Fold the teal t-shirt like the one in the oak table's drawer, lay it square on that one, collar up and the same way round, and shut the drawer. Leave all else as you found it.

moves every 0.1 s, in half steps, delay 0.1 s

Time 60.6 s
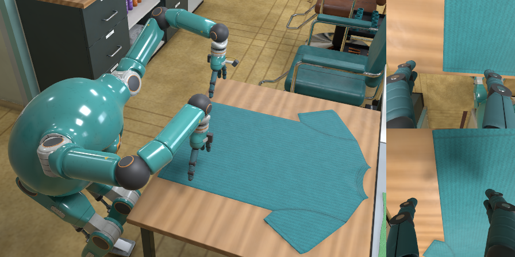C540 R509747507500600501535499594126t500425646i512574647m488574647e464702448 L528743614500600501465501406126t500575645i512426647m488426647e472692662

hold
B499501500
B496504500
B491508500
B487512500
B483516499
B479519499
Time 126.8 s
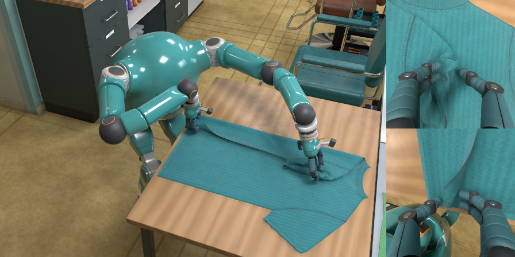C540 R507763578513593535468538413032t500475645i512524647m488523647e438723516 L613763508531593478464490407034t500525645i512476646m488473646e580716594

R498494492 L496494491m500505500
R498490490 L496490491
R495486487 L495486489
R493480485 L493478485
R493470485 L494470483
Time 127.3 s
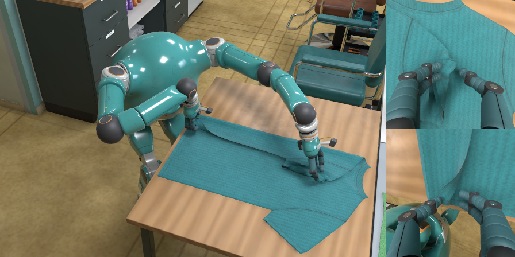C540 R506760576513593535468538413031t500475645i512524647m488523647e436722516 L612760506531593478464490407031t500524645i512477646m488476646e576715590

R495458487 L495462487
R495454489 L495472495e440490470
R499470494 Le470496486
L500500502
Le500500500
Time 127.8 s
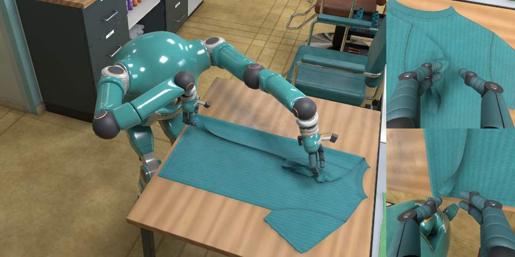C540 R505751572513593535468538413031t500475645i512524647m488523647e434717516 L610753503531593478464490407031t500524645i512477646m488476646e562713583

R500500500 L502500502500500500500e493500497
hold
L498500498
hold
hold
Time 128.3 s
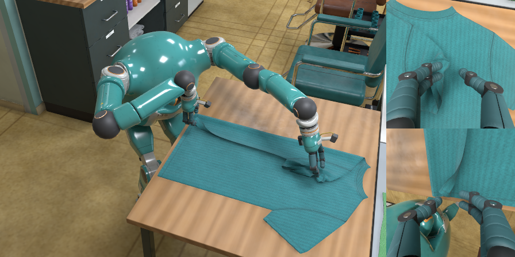C540 R505751572513593535468538413031t500475645i512524647m488523647e434717516 L611753503531593478464490407031t500524645i512477646m488476646e562713582

R498494492498504500500 L493498504502504500500e546494523
R496490482494508499500 L485498514502508502500e578488548
R496488480494510499500 L484498522502510502500
R495488477492512500500 L477498524502512502500
R492482465490518500500 L465496528504516501500
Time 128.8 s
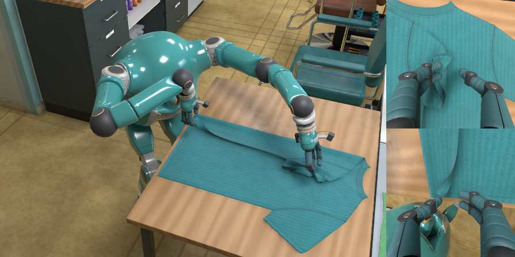C540 R504749569515594531462535414031t500475645i512524647m488523647e432715517 L607753506529593478458492410031t500524645i512477646m488476646e574711590

R491478457486522501500 L457494536507520503500
R490474455484524500500 L454494541507524505500
R489474451484526500500 L450494542507524505500
R489472449484526500500 L448494544509526502500
R488472447484528500500e473472508 L446494545509526502500
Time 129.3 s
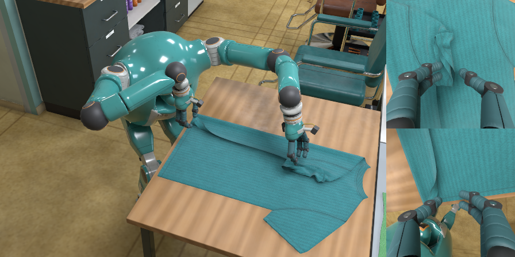C540 R502742556521597514444523420031t500475645i512524647m488523647e425709518 L595752517523595478441496420031t500524645i512477646m488476646e587708602

R488470445481528498500e474470510 L445494547509528504500
R488470443482528500500 L443492549509528504500
R489470441482530500500 L443492549509528504500
R489470441482532500500 L443494549509528504500
R487468441479532498500 L442494552509530502500
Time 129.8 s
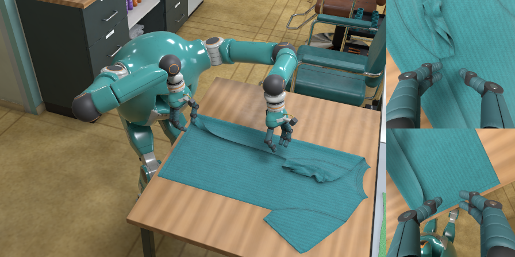C540 R498734540522597491424511436031t500475645i512524647m488523647e419702520 L579750531516597481421500438031t500524645i512477646m488476646e593705611

R489468441479530498500 L440494552511530502500
R489468441482530500500 L440494552511530504500
R489470439482532500500 L441492550509528504500
R489470441479532498500e496472511 L441494550509528504500e500488510
R489468443479530498500e493464516 L441494550511528504500
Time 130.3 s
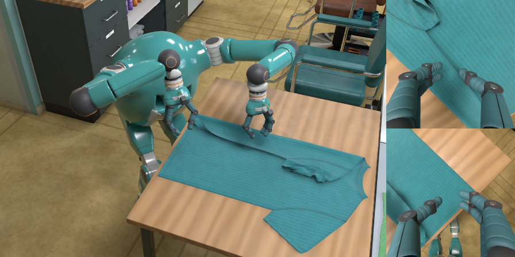C540 R495724521516592465407502463031t500475645i512524647m488523647e418696523 L561748547508599486406503465031t500524645i512477646m488476646e595703616

R489468443482530500500e501472512 L441492550509528504500
R489472443482530500500 L443494549509528502500
R490474445482528500500 L447494547509528502500
R490472447482526500500 L446494545509526504500
R491474449482526500500 L448494542509524502500
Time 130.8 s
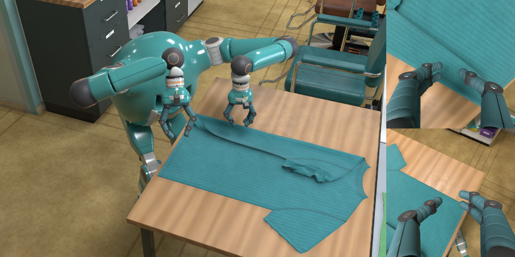C540 R492717507505585448401498487031t500475645i512524647m488523647e419691525 L547746559504600492401503489031t500524645i512477646m488476646e595701616

R493476450484526500500 L452494541509524502500
R492478453485524499500 L453494539507522503500
R493478457485522499500 L455496537507522503500e490490490
R493480461485520499500e510480508 L458496534507520503500e488488492
R495484468487516499500e505478511 L469496527505514503500
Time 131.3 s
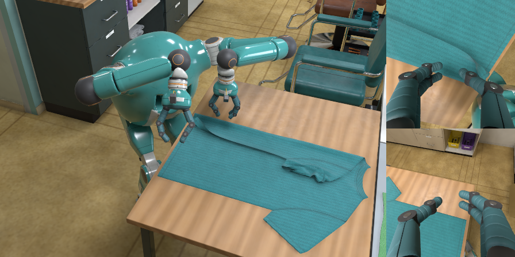C540 R490710493492577437401499511031t500475645i512524647m488523647e423689525 L534745570501600498401501511031t500524645i512477646m488476646e593699614

R497490484494508499500e503488505 L485498514502508502500
Re500496502 L497500503
hold
hold
hold
B500498503
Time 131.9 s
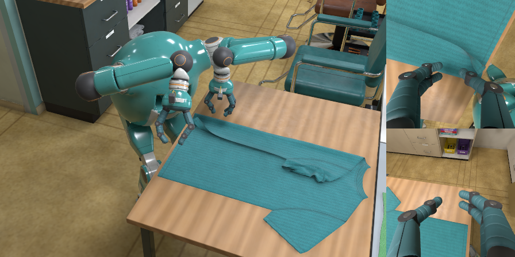C540 R489708490489575434401500516031t500475645i512524647m488523647e423686527 L531745573500600500401500516031t500524645i512477646m488476646e592698613

B500495507
B500491512
B500488516
B500486519
B500484523
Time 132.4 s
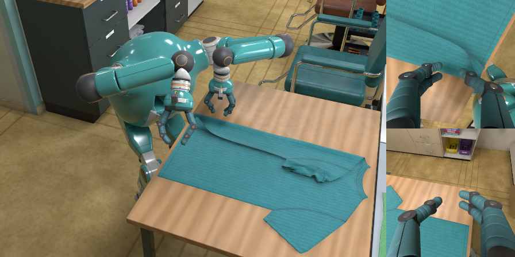C540 R491708489492575434401500512031t500475645i512524647m488523647e424686524 L530745573500600500401500513031t500524645i512477646m488476646e590698615

B500481527
B501478530
B501476533
B501474537
B501471540
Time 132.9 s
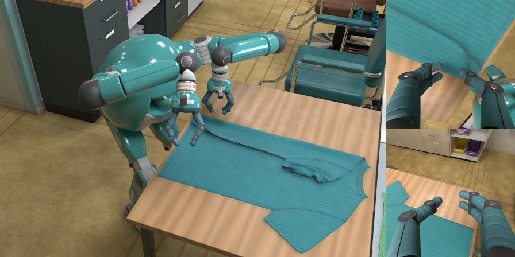C540 R500708487500575433400500500031t500475645i512524647m488523647e430686512 L528745575500600500400500501031t500524645i512477646m488476646e582698625

B501469542
B501468545
B501466547
B501465549
B502464551
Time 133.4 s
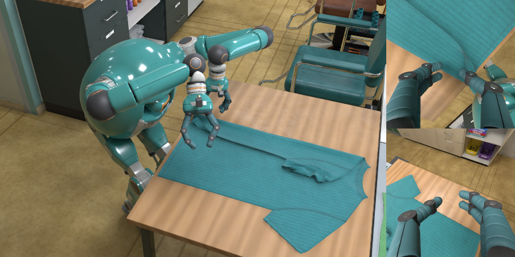C540 R513708485511575434401500483031t500475645i512524647m488523647e440686497 L525745577500600500401500484031t500524645i512477646m488476646e569698636

B502463552
B502462553
B501461553
B501461554
B502461554
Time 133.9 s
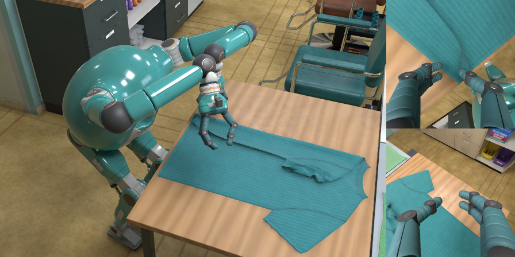C540 R528708486524575438407500464031t500475645i512524647m488523647e454686483 L522745579500600500407500464031t500524645i512477646m488476646e552698645

B502462554
B502462553
B502462553
B501463551
B501464550
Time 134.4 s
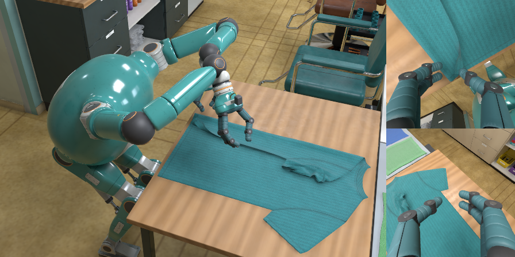C540 R541708490535575443415500447031t500475645i512524647m488523647e468686474 L518745580500600500415500447031t500524645i512477646m488476646e538698650

B502466548
B502467546
B501469543
B501471541
B501473538
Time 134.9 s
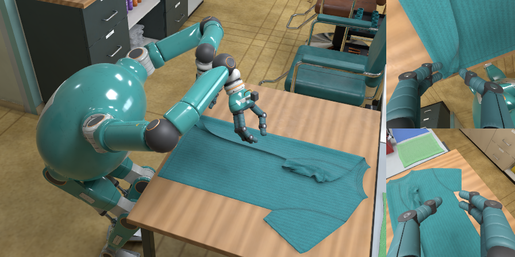C540 R554708495545575451426500432031t500475645i512524647m488523647e484686467 L515745579500600500426500433031t500524645i512477646m488476646e521698652

B500475535
B500477532
B500479528
B500482525
B501485521
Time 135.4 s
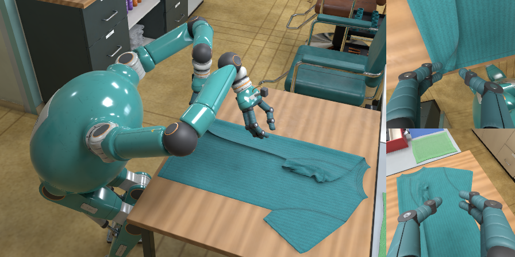C540 R561708501551575457436500423031t500475645i512524647m488523647e496686463 L512745579500600500436500424031t500524645i512477646m488476646e509698652

B501488517
B500491513
B500494509
B500496505
hold
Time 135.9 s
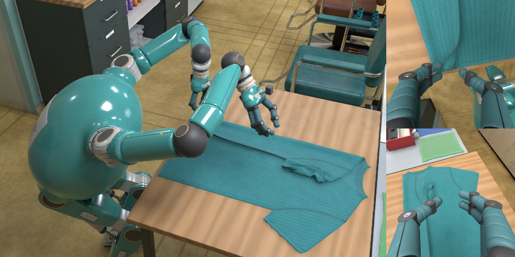C540 R565708504553575460441500420031t500475645i512524647m488523647e502686463 L511745579500600500440500420031t500524645i512477646m488476646e503698652

B500499501
B500499502
B500498504
B500496505
B500495506
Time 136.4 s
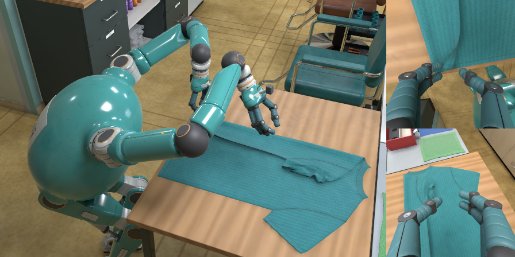C540 R566708505554575461441500419031t500475645i512524647m488523647e503686463 L511745579500600500441500419031t500524645i512477646m488476646e502698652

B500495507
B500494508
B500493510
B500493511
B500492511
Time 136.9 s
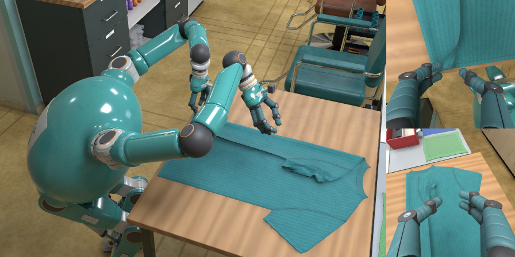C540 R567708506555575462444500417031t500475645i512524647m488523647e506686462 L510745579500600500443500418031t500524645i512477646m488476646e500698651

B500491512
B500491513
B500490513
B500490513
B500490514
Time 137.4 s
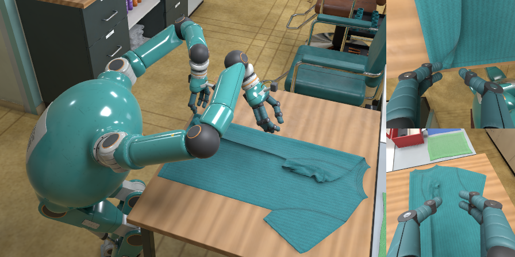C540 R570708508557575465448500415031t500475645i512524647m488523647e511686462 L509745579500600500447500415031t500524645i512477646m488476646e495698650

B500490515
B500489515
B500489515
B500490515
B500490514
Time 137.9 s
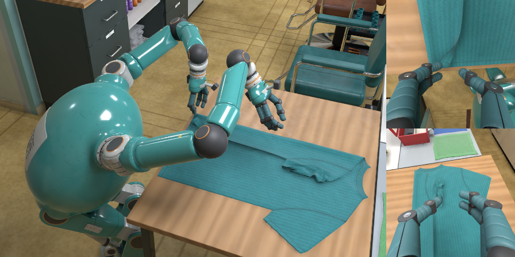C540 R572708511559575468453500412031t500475645i512524647m488523647e516686462 L508745578500600500452500412031t500524645i512477646m488476646e490698649

B500490514
B500490514
B500490513
B500491513
B500491512
